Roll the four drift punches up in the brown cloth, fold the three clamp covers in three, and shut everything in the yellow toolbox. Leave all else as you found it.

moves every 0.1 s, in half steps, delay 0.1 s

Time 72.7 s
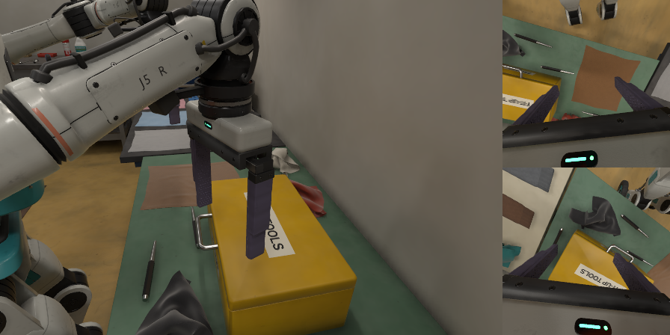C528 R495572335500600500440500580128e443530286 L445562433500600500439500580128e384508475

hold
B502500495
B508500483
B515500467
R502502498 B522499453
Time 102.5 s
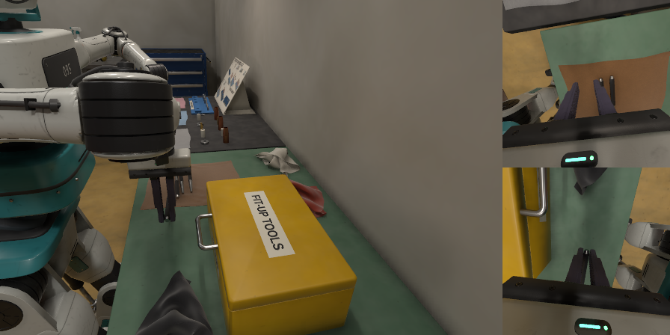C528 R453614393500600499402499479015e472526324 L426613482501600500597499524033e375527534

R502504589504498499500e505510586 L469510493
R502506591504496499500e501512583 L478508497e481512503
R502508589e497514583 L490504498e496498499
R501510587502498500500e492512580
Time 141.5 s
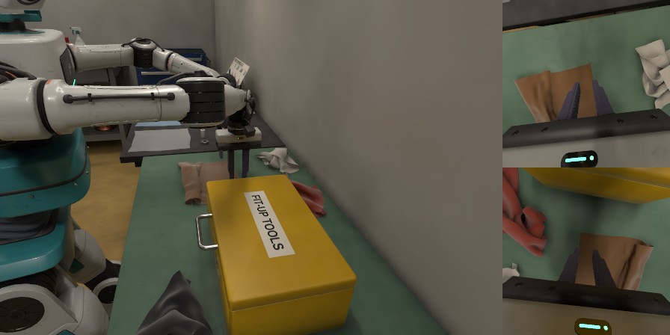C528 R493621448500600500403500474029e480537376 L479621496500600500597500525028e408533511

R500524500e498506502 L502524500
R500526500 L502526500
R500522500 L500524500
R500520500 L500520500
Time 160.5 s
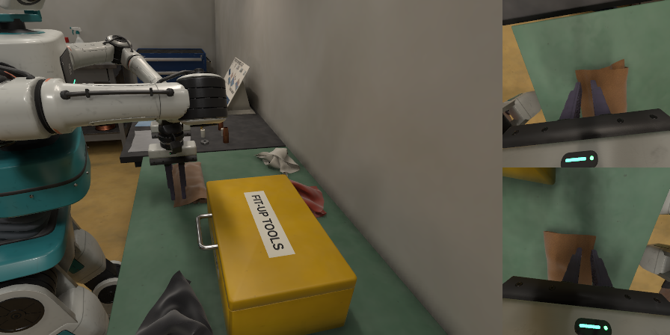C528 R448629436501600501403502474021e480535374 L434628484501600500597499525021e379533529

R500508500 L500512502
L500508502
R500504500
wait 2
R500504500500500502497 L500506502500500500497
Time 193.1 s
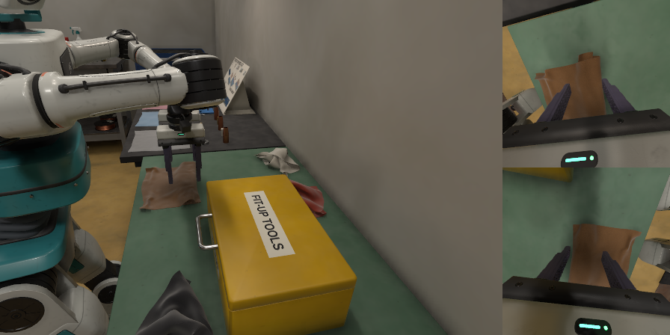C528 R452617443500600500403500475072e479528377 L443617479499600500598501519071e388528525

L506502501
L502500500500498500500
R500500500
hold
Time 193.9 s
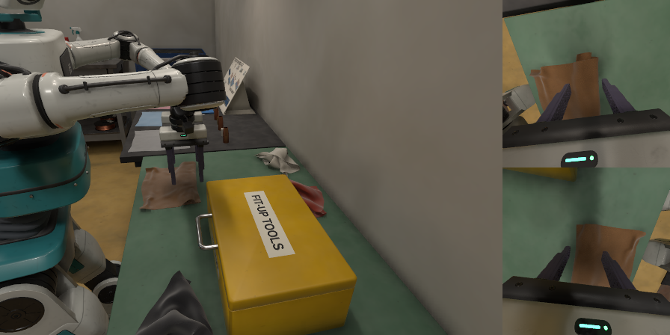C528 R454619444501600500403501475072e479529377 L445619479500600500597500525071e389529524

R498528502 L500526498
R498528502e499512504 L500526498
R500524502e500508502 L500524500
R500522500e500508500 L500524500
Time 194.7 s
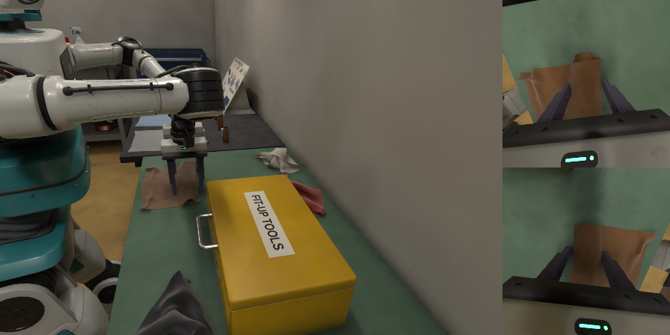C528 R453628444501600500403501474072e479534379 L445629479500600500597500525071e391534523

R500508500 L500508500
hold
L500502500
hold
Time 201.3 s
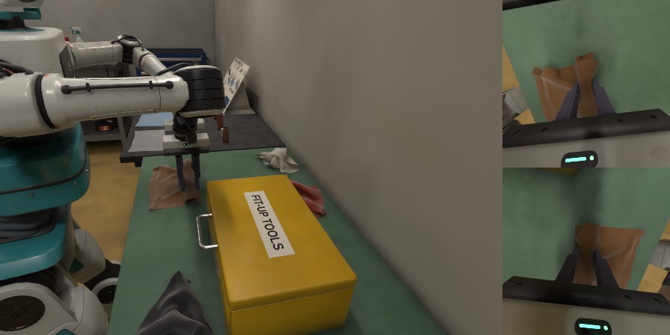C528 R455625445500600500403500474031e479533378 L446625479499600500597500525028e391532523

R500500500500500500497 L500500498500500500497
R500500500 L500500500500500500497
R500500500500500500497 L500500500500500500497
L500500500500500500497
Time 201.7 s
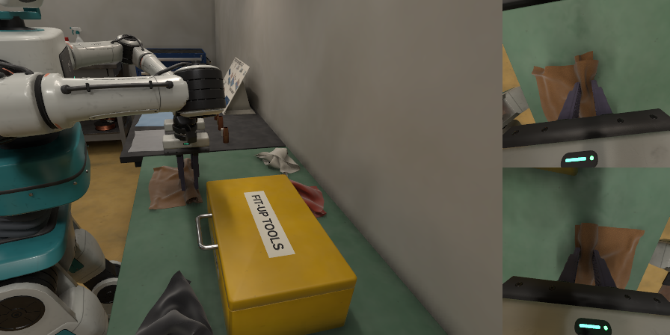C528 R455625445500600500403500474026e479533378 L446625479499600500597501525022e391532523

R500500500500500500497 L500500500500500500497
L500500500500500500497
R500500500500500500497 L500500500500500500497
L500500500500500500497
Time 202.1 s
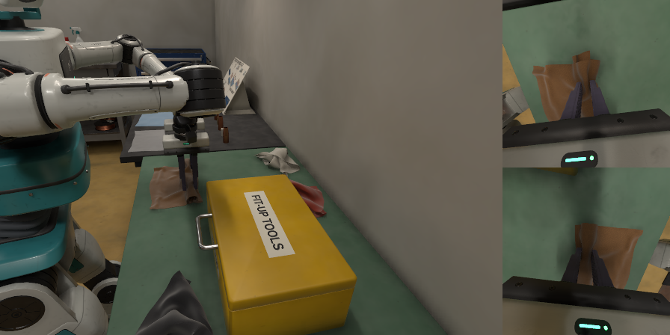C528 R455625445500600500403500474020e479533378 L446625479499600500597501525016e391532523

R500500500500500500497 L500500500500500500497
L500500500500500500497
R500500500500500500497 L500500500500500500497
L500500500500500500497
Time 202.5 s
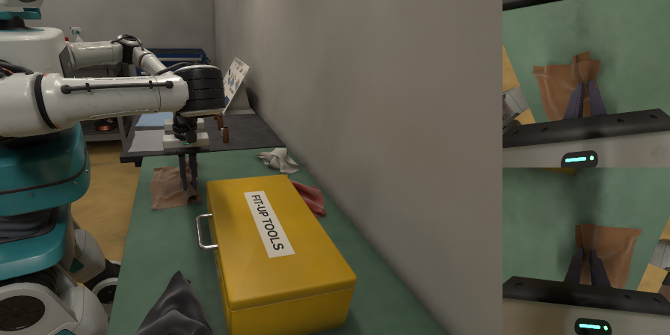C528 R455625445500600500403500474014e479533378 L446625479499600500597500525010e391532523

R500500500500500500540 L500500500500500500540
R500500500500500500540 L500500500500500500540
R500500500500500500540 L500500500500500500540
R500500500500500500540 L500500500500500500540
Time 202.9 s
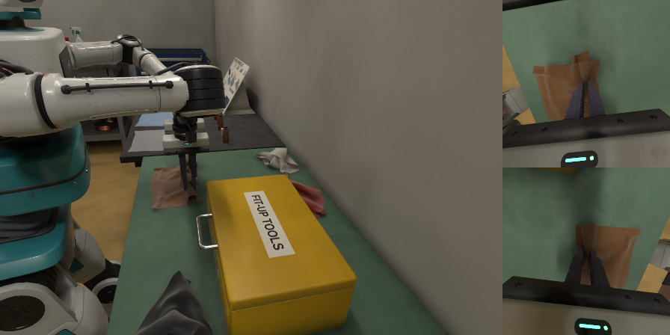C528 R455625445500600500403500474026e479533378 L446625479499600500597500525010e391532523

R500500500500500500531 L500500500500500500540
L500500500500500500540
L500500500500500500522
hold
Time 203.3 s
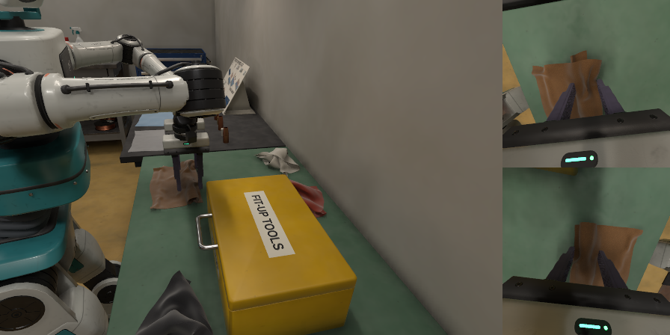C528 R455625445500600500403500474062e479533378 L446625479499600500597500525050e391532523

hold
hold
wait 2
R498492500500500500491 L498492498500500500491
R494482499500500500474 L496482497500500500474
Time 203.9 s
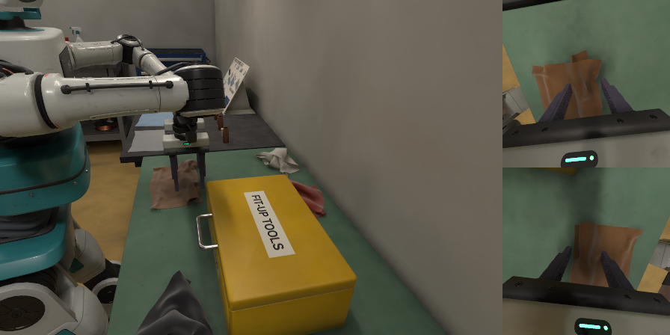C528 R455624445500600500403500474068e479533378 L446624479499600500597501525067e391532523

R488478498 L490478496
R482478497500500500467 L481478493500500500460
R468488495 L466488487500500500470
R453500493500500500491 L454500483500500500482
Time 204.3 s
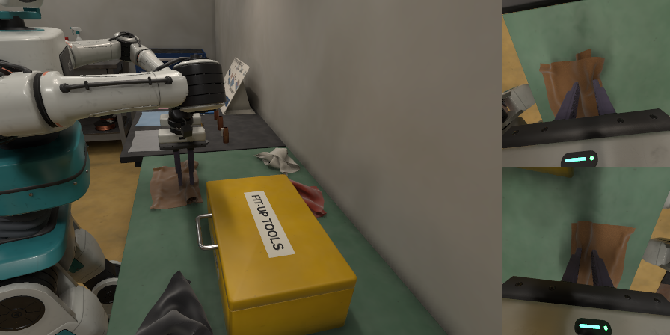C528 R452620444500600501403500475023e479530377 L443620477500600500597500525023e390530524

R451508492e491494519 L450508482
R457512493e491498519 L456512485e485498508
R474518496 L471520491
R488526498 L488526496
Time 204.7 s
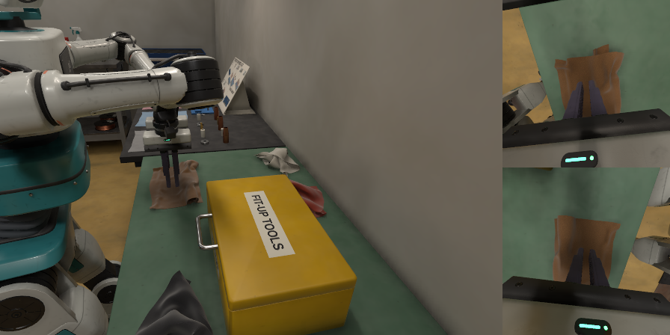C528 R442622443500600501403500474014e478530381 L433622474500600500597500525014e385530526

R496532499 L494532497
R496532499 L496532499
R496526497 L496526499
R496516499 L494516499
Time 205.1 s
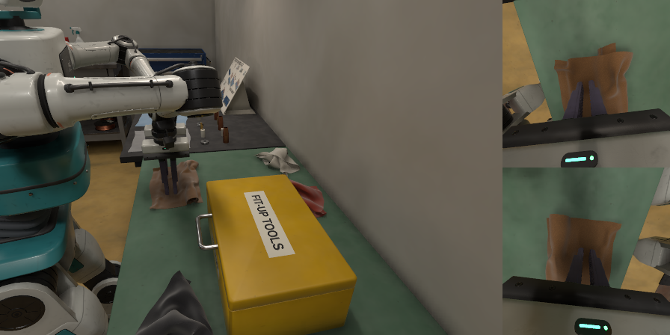C528 R440629442500600500403500474014e477534382 L431629474499600500597500525014e386533526

R490508498 L490508498
R484502496 L484504496
R479502493 L481504495
R475502492 L477504494
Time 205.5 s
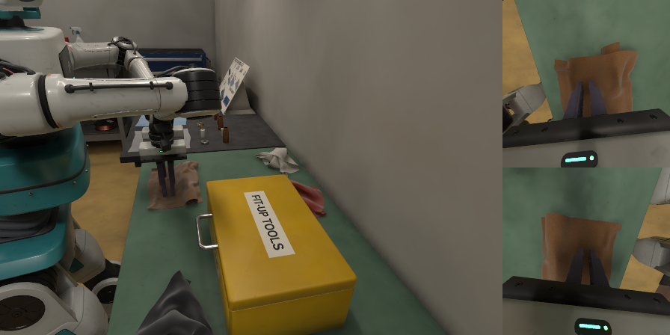C528 R438630442500600501403500475014e477535383 L429630473500600500597500525013e385534526

R471502491 L475504494
R473502494 L475504494
R477502494 L478504497
R481502495498498500503 L482502497500500502503
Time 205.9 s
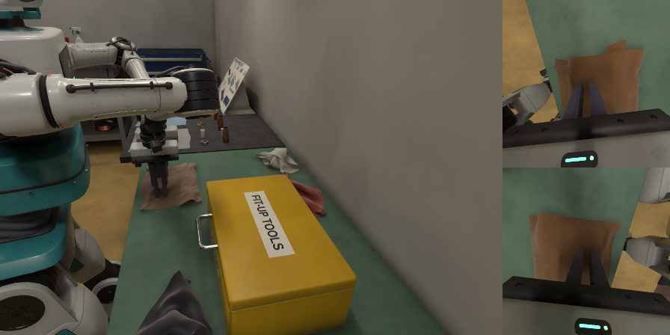C528 R432630440500600501403500475014e476535385 L425630472500600500597500525013e383534527

R488498496 L490500498500500502503
R498492498500500500513 L498494500500500502513
R512476500 L510476504
R524462502500500500510e508470485 L519460507500500500520e500492500
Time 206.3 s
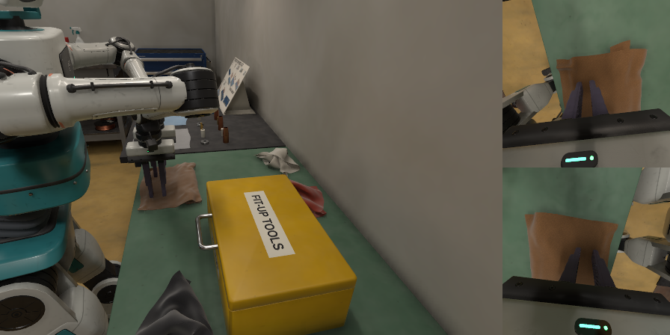C528 R431628440501600500403501474027e475535386 L423629471499600500597501525016e382534528

R534462505 L527462510e502472498
R539470508500500500511 L532472513500500500511
R547478509 L544476515
R553482512500500500510 L550480516500500500509
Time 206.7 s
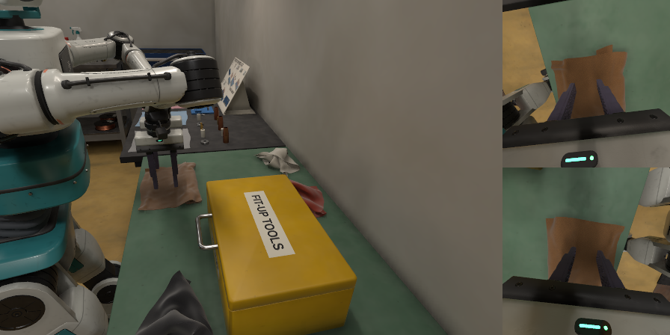C528 R439621441501600501403501474047e477529382 L430621474499600500597501525048e383530527

R557486513 L554486517
R553490512500500500505 L554490517500500500505
R545494511 L547494513
R533498507 L535498511
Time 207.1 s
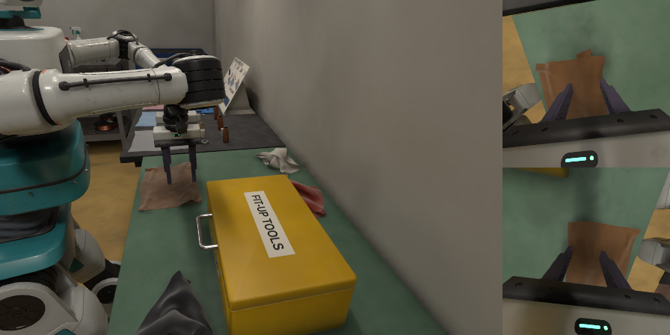C528 R451618444500600501403500474062e479529378 L442618478499600500597501525062e388528525

R518500503 L517500507
hold
hold
R500508500500500500503 L500508500500500500503
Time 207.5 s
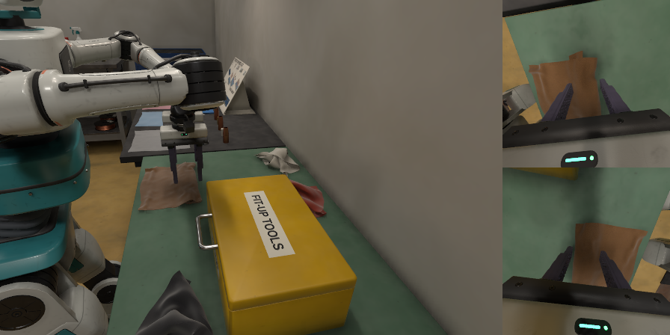C528 R454618445500600501403500474062e479529377 L445618479499600500597501525062e390529524

R500516500500500500508 L500516500500500500508
R502524500 L500524500
R502528502 L500528500500500500509
R500528502e497506508 L500528500
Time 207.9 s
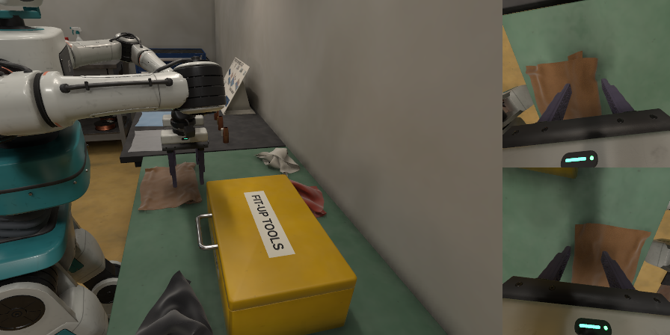C528 R454622445500600500403500474070e479531377 L445622479499600500597501525071e390530524

R500524500e499508506 L500524500
R500520500e499510504 L500522500
R500520500 L500520500e504504499
R500518500 L500518500e504500499
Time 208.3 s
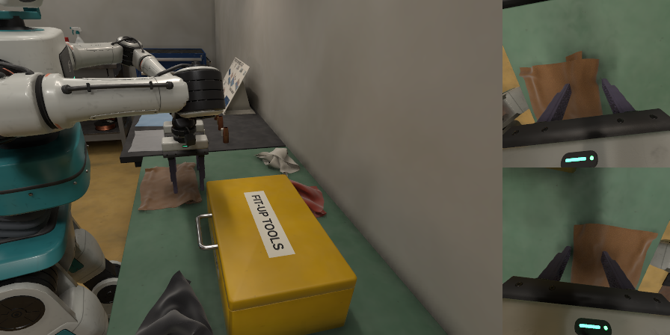C528 R454627445500600500403500474070e479533378 L445627479499600500597501525071e391533523

R500514500 L500514500
R500510500 L500510500
R500508500 L500508500
hold
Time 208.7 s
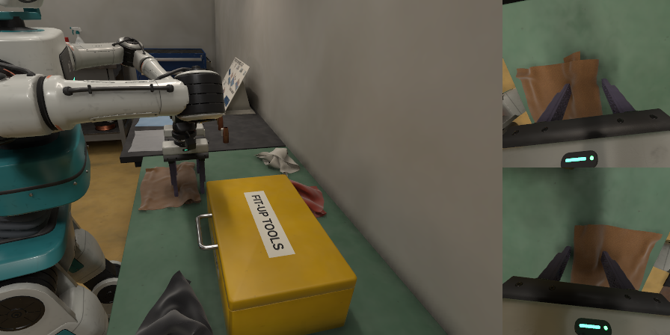C528 R454630445500600501403500474070e479535379 L445630479499600500597501525071e392534523

hold
hold
hold
R500506500500500500492 L500504500500500498491
hold
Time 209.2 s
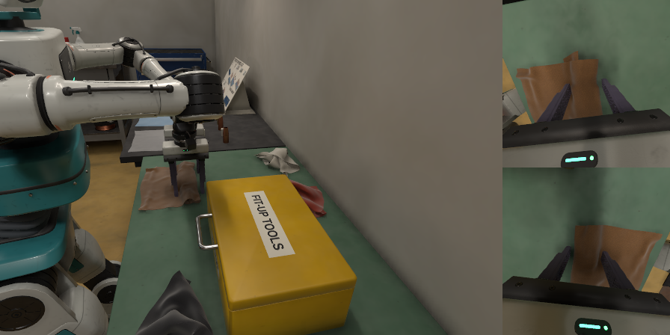C528 R454630445500600501403500474070e479535379 L445630479499600500597501525071e392534523

hold
hold
hold
hold
R502506498498500498491 L502506502500500500490
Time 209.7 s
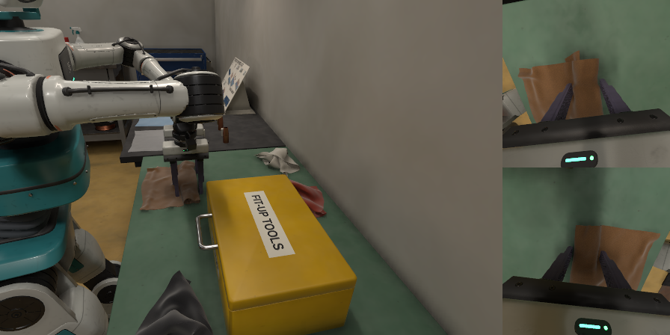C528 R454630445499600501403500474062e479535379 L445630478499600500597501525062e392534523

hold
R502506500500500498497
hold
R502506500500500498493 L500506500500500498490
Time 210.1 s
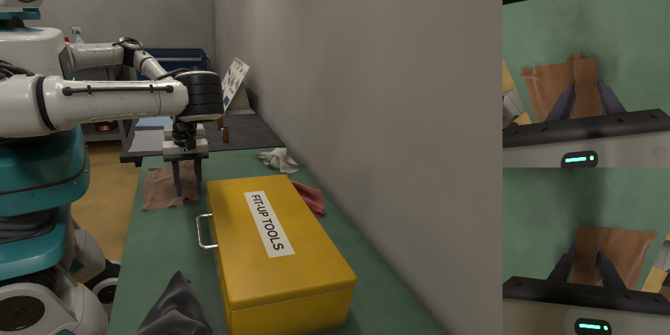C528 R454630445500600500403500474051e479535379 L445630478498600500597502525053e392534523

hold
R502506498500500498497
hold
R504506501500500500493 L500506502498500500492
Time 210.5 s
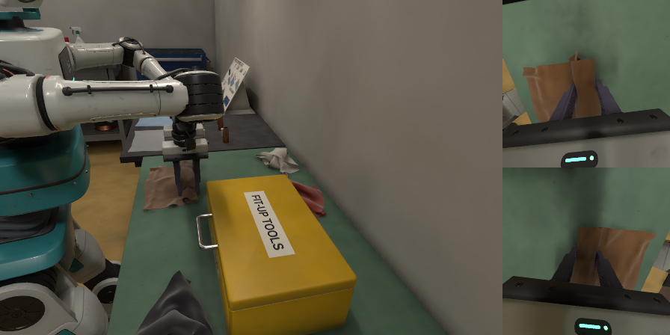C528 R454630445500600500403500474043e479535379 L445630478499600501597501525043e392534523

hold
hold
L502506500
R502506498500500498490 L502506500500500498492
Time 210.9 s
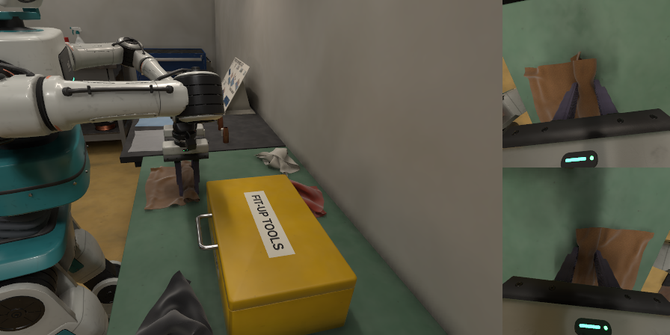C528 R454630445499600500404500474037e479535379 L445630478499600500597501525036e392534523

hold
hold
hold
R504506501500500498490 L502506502500500500490
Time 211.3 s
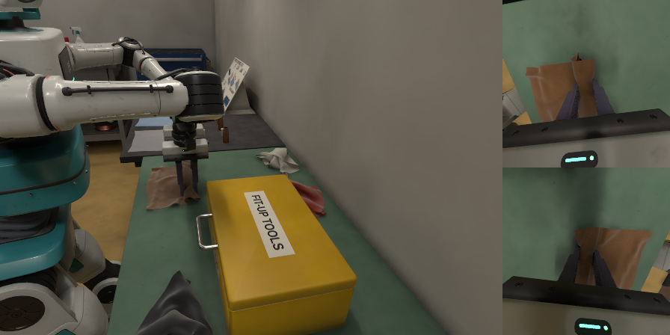C528 R454630445500600501404500474029e479535379 L445630478499600500597501525029e392534523

hold
hold
R502506500498500500500
hold
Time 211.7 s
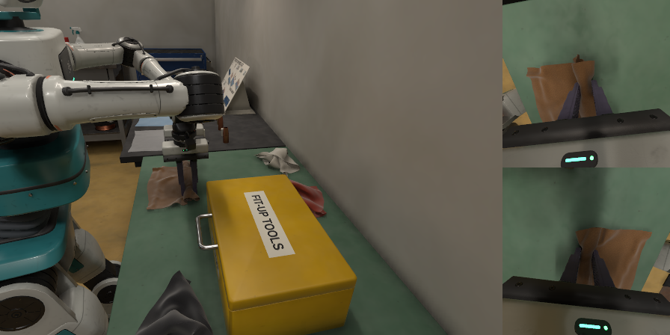C528 R454630445500600501403500474025e479535379 L445630479499600500597501525025e392534523

hold
R502506500500500500490 L500506500500500500490
hold
hold
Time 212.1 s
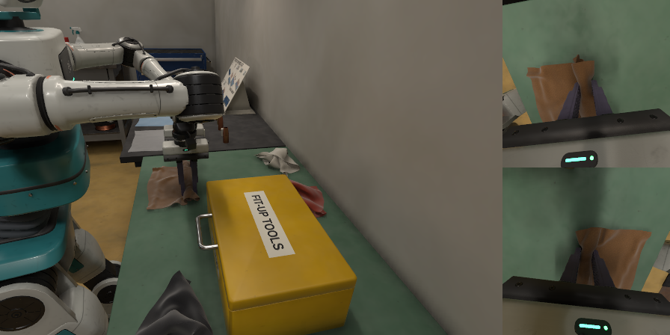C528 R454630445500600500404500474025e478535379 L445630479499600500597501525025e392534523

hold
R502508498500502498490
R500506500500500498490 L502506500500498498490
R502506500500500500490 L502506500500498498490
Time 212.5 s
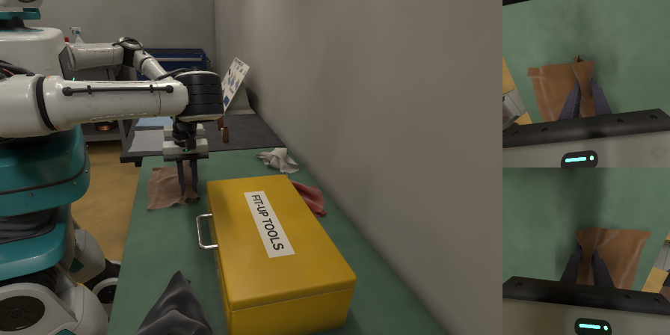C528 R454630445500600500403500474025e479535379 L445630478498600500597502524023e392534523

L502506500500498498490
hold
hold
hold
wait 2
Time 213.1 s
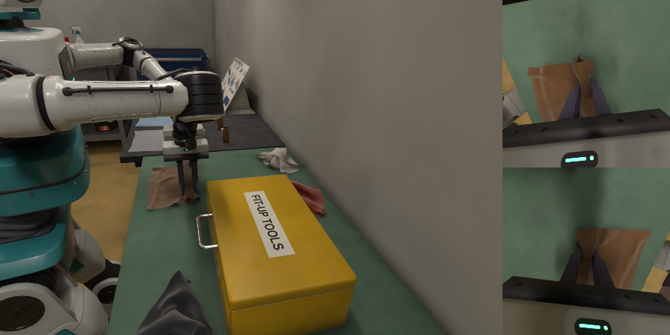C528 R454630445500600500403500474025e479536379 L445630479499600501597501525023e392534523

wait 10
R500504498 L504504501
R502502498 L504502501
R502498500 L504496501
R502492500 L504492501
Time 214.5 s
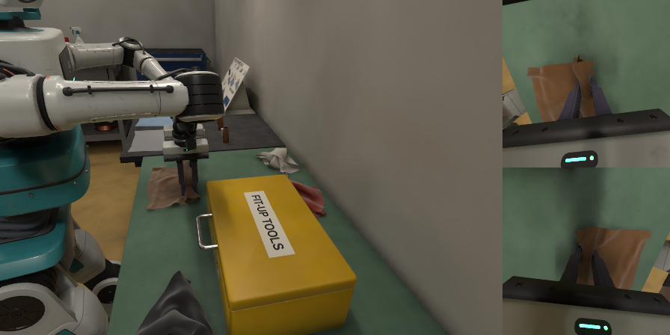C528 R454630445500600500403500474025e479535379 L445630479498600500597501525023e392534523

R502486500 L504486501
R500484500 L502484500
R500484500 L502484500
R502482500 L504482501
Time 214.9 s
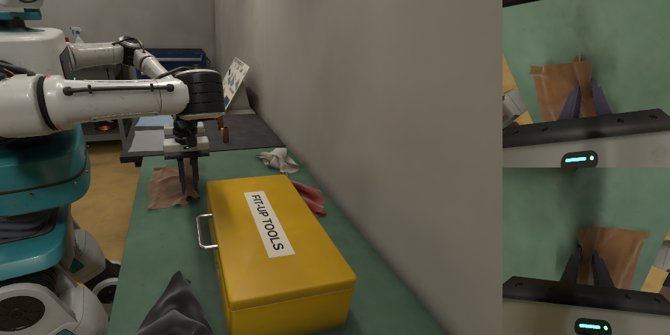C528 R455628445500600500403500474025e479534378 L445628479499600501597501525023e392533523

R502482500 L504484501
R500486500 L502486500
R500490500 L502490502
R500492500 L502492502
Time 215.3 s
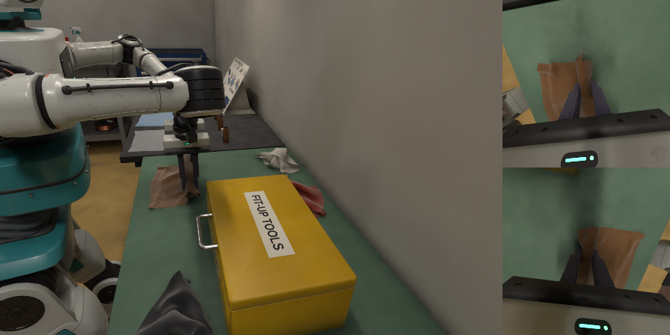C528 R455625445500600500403500474025e479533378 L446625479499600500597501525023e392532523

hold
hold
L500498500
hold
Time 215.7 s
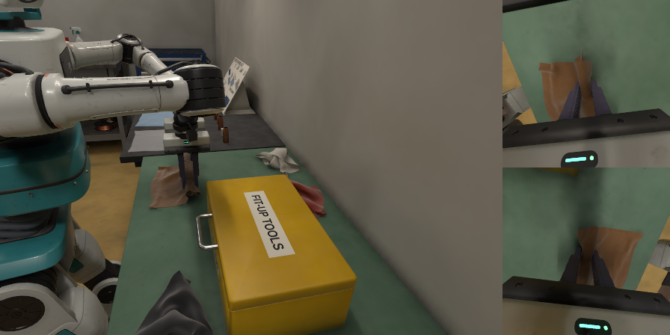C528 R455624445500600500403500474025e479532378 L446624479499600500597501525023e392531523

hold
hold
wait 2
R504492501500500498500 L504492501500498498500
R508484501 L510486504501498496500
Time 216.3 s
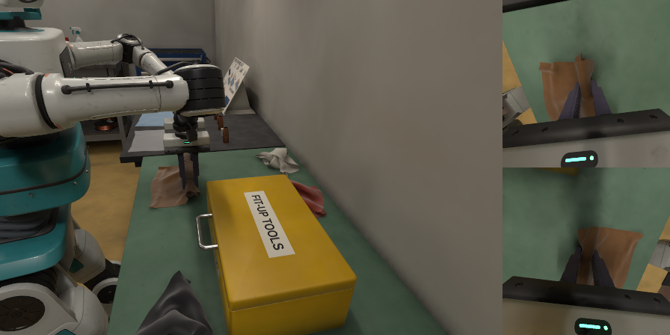C528 R455624445500600500403500474025e479532378 L446624479499600500597501525023e392531523

R512478504503502496500 L514478504501500494500
R516474504503502494500 L517474505501500494500
R519468505501500494500 L521470505501498492500
R523466506501500494500 L523466506501498492500
